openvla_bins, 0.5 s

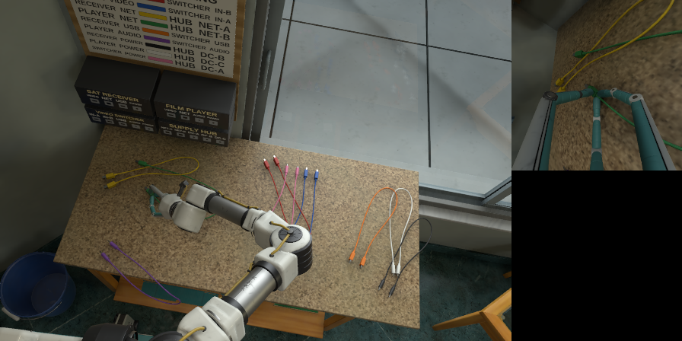R -354 87 1492, -56 -18 81, 42 78 46, 8, tips 0 -15 200, 7 4 200, -8 4 199. Base. Camera 1419, 8 -44 -89

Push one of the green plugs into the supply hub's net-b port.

130 124 116 128 128 128 0 128 128 128 128 128 128 128 128 128 128 128 128
